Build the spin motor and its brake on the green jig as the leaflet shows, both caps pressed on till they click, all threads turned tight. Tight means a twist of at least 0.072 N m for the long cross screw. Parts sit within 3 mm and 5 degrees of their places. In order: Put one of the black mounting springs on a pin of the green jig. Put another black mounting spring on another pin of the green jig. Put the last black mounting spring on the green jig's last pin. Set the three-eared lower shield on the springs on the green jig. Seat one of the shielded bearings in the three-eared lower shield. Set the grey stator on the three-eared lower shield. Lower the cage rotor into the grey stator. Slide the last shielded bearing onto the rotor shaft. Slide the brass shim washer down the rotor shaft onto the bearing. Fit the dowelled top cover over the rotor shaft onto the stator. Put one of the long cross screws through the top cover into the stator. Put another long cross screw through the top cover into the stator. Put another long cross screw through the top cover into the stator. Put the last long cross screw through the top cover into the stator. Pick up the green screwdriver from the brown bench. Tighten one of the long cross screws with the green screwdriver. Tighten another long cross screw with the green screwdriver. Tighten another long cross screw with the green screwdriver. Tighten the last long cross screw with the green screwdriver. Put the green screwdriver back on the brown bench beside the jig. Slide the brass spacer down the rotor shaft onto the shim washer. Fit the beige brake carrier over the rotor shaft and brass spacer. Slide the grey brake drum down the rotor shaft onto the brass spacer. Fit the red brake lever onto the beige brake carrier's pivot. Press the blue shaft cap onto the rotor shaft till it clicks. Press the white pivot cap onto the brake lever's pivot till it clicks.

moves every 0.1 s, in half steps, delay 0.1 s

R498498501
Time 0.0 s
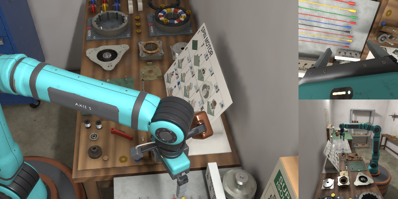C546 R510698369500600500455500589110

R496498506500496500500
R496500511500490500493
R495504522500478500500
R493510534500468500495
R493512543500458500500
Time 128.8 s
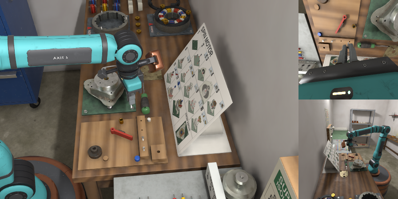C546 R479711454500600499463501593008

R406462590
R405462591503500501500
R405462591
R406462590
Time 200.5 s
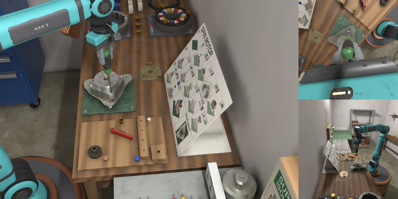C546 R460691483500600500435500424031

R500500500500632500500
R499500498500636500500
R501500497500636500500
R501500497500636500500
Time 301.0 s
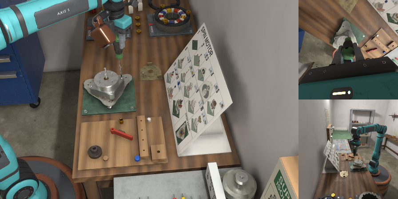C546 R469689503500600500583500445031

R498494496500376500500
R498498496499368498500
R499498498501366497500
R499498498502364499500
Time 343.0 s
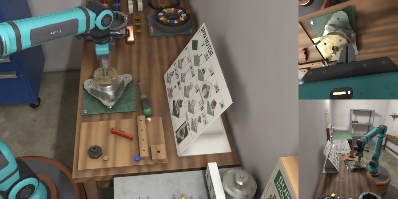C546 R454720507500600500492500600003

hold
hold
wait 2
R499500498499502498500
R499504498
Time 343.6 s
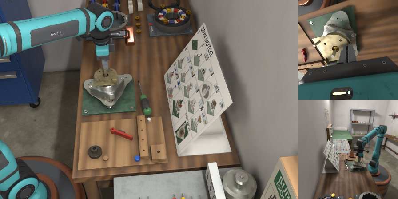C546 R454721507500600500492500600003

R499508498
R497510499
R497512499
R497512499
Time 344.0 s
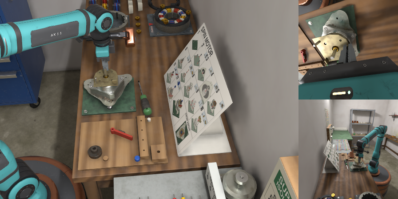C546 R454723508500600500493500600003

R499510498
hold
hold
hold
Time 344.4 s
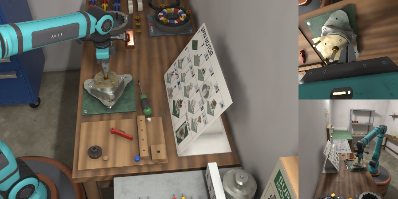C546 R454725508500600500493500600003

R499498498500500500500
R499498498500500500512
hold
hold
hold
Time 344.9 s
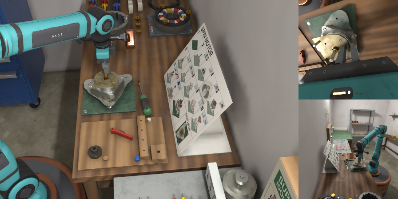C546 R454725507500600500493500600015

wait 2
R499480498
R499458498
R499422498
R498396496
R497380484500502500500
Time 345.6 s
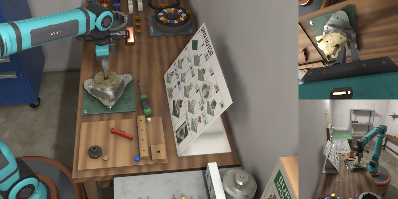C546 R454719507500600500493500600015

R494386463500504500504
R492420429500510500500
R491462397500514500505
R490500373500516500500
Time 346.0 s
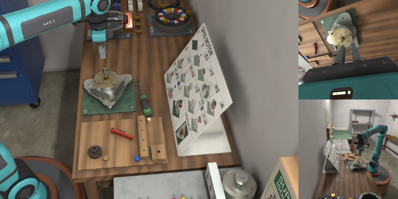C546 R454701502500600500495500600019

R489520367500516500500
R489528367500518500500
R489532367498518501505
R489532367497518499500
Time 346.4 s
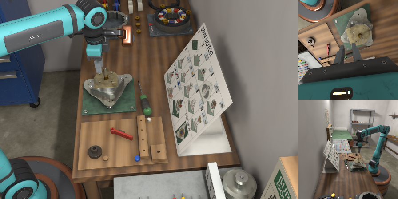C546 R452702481500600501505499600023

R489532367497518499503
R488532365497518499500
R488532365497516499503
R488532365497516499500
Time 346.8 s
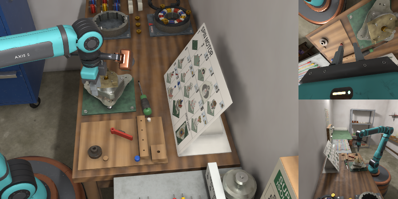C546 R451708458500600501516499599031

R489534367497516499503
R489542371497518499500
R490554380498516501500
R493578405498512501500
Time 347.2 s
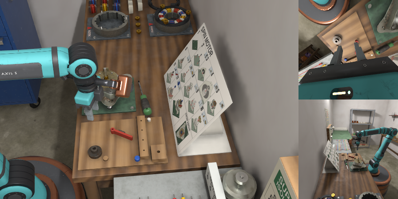C546 R450714436500600501525499597037

R494596433497508499500
R496594462497504499500
R496576482
R499548492
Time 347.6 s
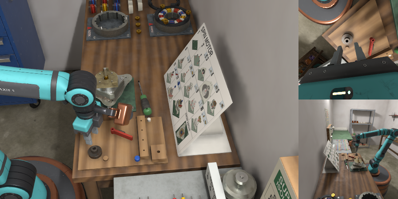C546 R449728423500600500531500595037

R499524498
R499510498
hold
hold
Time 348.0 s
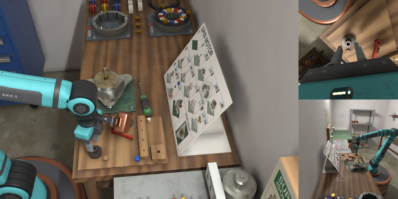C546 R449734422500600500531500595037

hold
hold
hold
R498498501
hold
hold
R498500501
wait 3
R499512498
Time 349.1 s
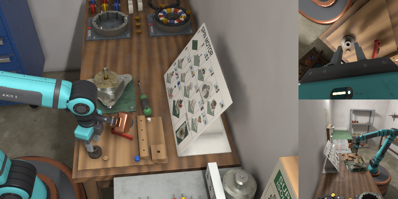C546 R449735423500600500531500595037

R499528498
R499540498
R497542499
R497528499
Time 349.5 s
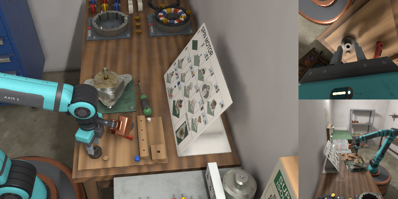C546 R449740422500600500531500595037

hold
hold
hold
R500498500500500500477
hold
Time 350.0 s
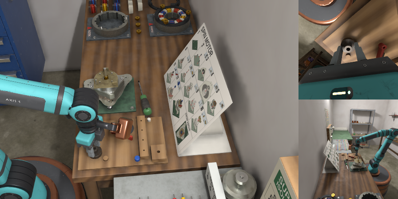C546 R449742422500600500531500595037

hold
hold
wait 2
R497480499
R498456501
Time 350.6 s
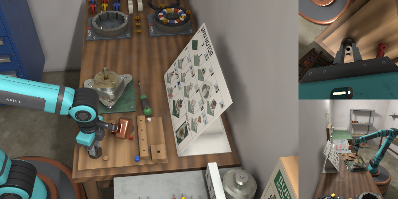C546 R449742422500600500531500595023

R500422515501502497500
R501396537500502496500
R503392566497502493500
R504402592496502491500
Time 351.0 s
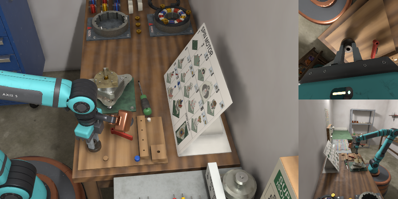C546 R449732425501600500532500595023

R506420611496504491500
R506430622498504490500
R509436628497504488500
R509436628497504488500
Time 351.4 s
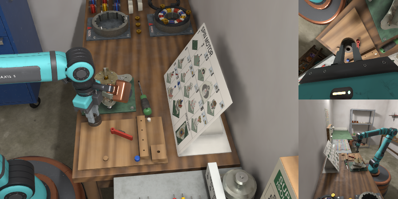C546 R450717442506600496534501594023

R507436628497504488500
R507436628500504489500
R507436628499504487500
R507436628497504488500
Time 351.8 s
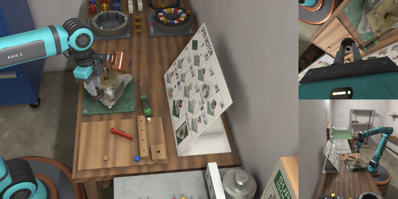C546 R451707463513599494536501593023

R507438628497504488500
R507446628497504488500
R507486615498504490500
R505532594497502493500
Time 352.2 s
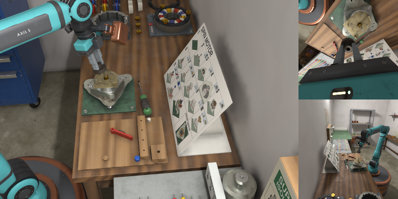C546 R452696485520598491538500592023

R503560560498502496500
R500560530
R500544509
R500524500
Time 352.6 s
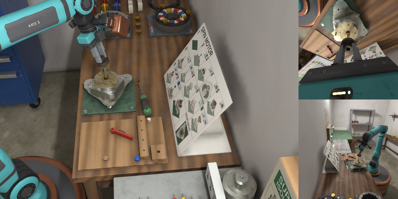C546 R453703498523597489540501592023

R499510498
hold
hold
R497498499
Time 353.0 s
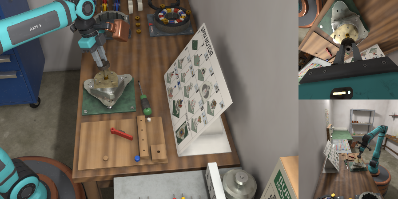C546 R453707498523597490540500592023

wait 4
R499500498
R499504498
R499506498
hold
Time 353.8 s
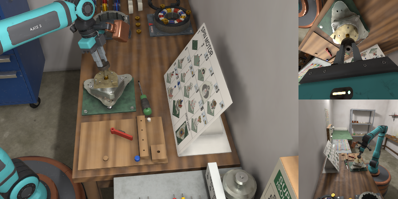C546 R453708498523597490540500592023

R499500498
hold
R503498497501500502500
R505498496503500507500
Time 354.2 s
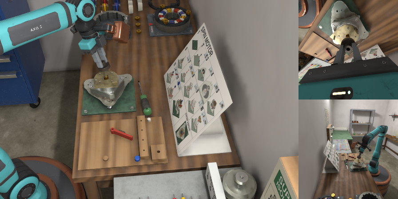C546 R453709498523597490540500592023

R505498496508500512500
R505496496510500517500
R503496497510500522500
R503498497511500524500
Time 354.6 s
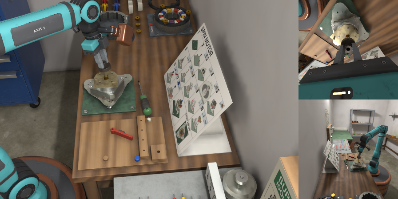C546 R454709497516599494540500592023

R503500497510500522500
R501500497509500520500
R499500498506500513500
R497504499503500507500
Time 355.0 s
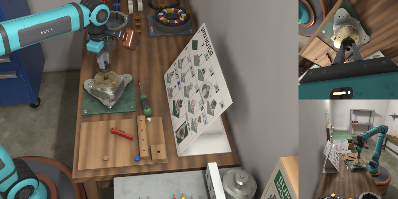C546 R455709497503600499540500592023

hold
hold
hold
hold
R499512498
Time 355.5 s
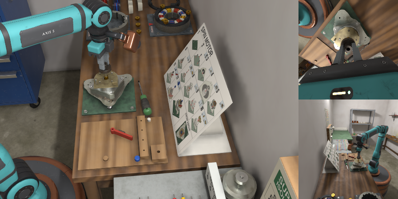C546 R455710497500600500540500592023

R499528498
R499542498
R497544499500500500510
R497530499
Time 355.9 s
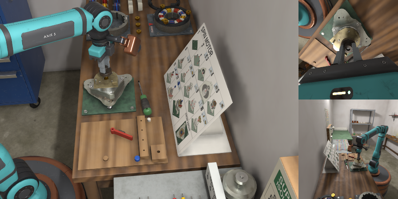C546 R455715497500600500540500592023

hold
R499504498
hold
hold
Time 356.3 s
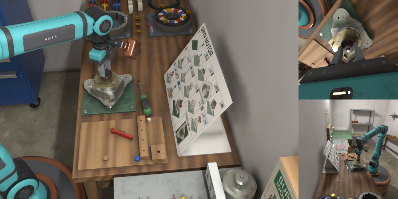C546 R455718497500600500540500592033

hold
R497478499
R498456496
R502424484
R505412463
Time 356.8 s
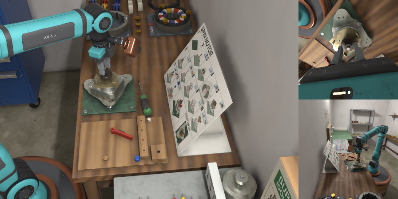C546 R455714497500600500540500592033

R509436426500502500500
R514478393500504500497
R515516373
R518536367500504500500
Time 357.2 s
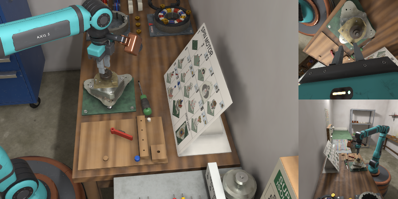C546 R457706484500600500541500591030

R518546367500504500500
R519550367
R518556369497504499500
R516566379497504499497
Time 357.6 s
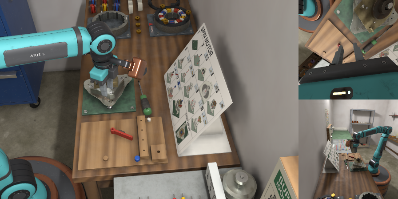C546 R460713462500600501543499590030

R511588403
R508606431
R504600461
R502580479
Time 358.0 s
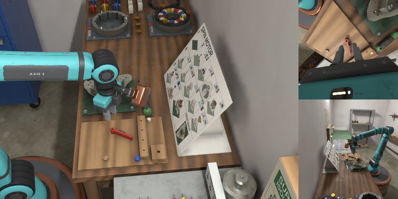C546 R463728447499600501544499590027

R499550492
R498528496
hold
hold
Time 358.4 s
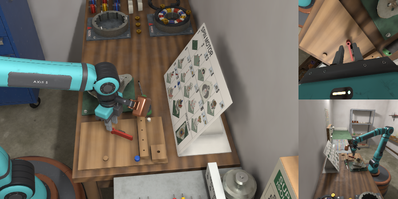C546 R463737445500600500544500590027

hold
hold
R498512501
R498528501
R498538501
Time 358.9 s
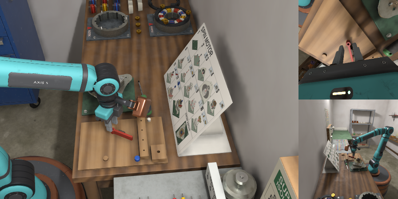C546 R463738445500600500544500590027

R498538501
R497526499
R497514499
hold
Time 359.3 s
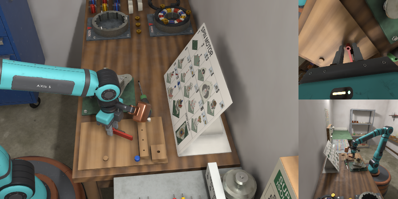C546 R463745445500600500544500590027

hold
R500498500500500500481
hold
hold
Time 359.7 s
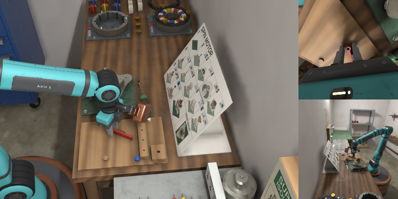C546 R463745445500600500544500590015

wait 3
R497480499
R497460503
R492430517499494498500
R484408533500488500500
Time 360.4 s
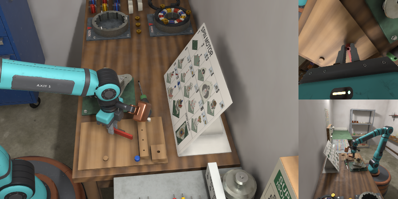C546 R463742445500600500544500590015

R477400556500480500500
R470402575500474500500
R465408588500468500500
R461414594503466501500
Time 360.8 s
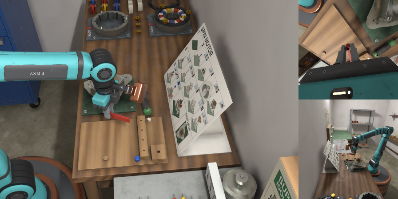C546 R460727453500600499535500594015

R460418597503464501500
R461420599503464501500
R462420600501464502500
R463430598501464502500
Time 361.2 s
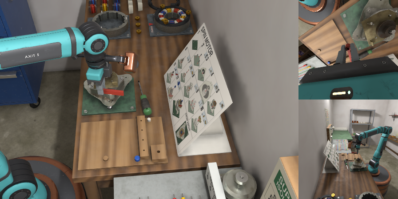C546 R453713469501600500515500599015

R465474588501468502500
R471522572503474501500
R479552547503484501500
R491556524
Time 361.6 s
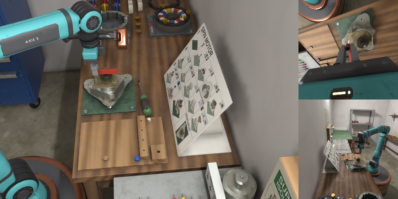C546 R448706485500600499496501600015

R495540509
R498524501
hold
R499504498
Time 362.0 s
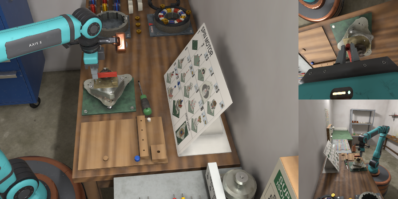C546 R446714488500600500493500600015

hold
hold
hold
hold
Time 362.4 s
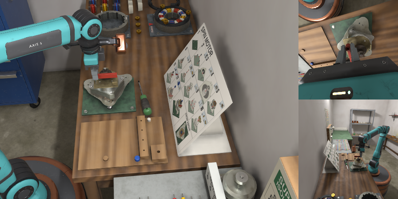C546 R446715488500600500493500600015

R497500499
R497504499
R497508499
R499512498
R499512498
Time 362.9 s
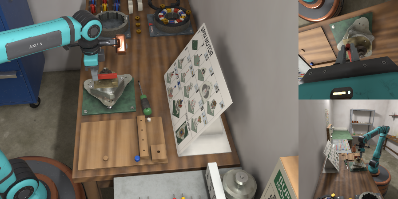C546 R446716488500600500493500600015

R499512498
R497508499
hold
hold
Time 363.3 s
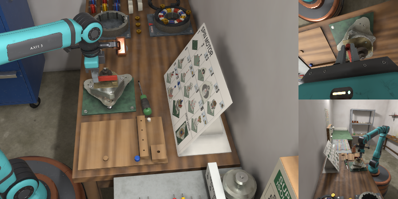C546 R446719488500600500493500600015

hold
R500508500
R500516500
R500524500
R497524499500498500510
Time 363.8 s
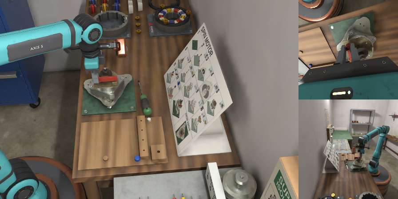C546 R446720488500600500493500600015

R497518499500498500508
hold
hold
R499498498
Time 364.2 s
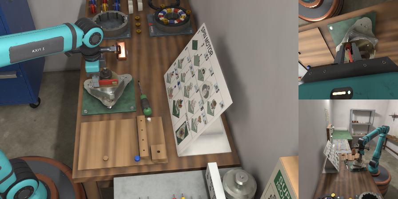C546 R446724488500600500492500600023

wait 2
R497480499
R499460498
R502428490
R509410476500498500500
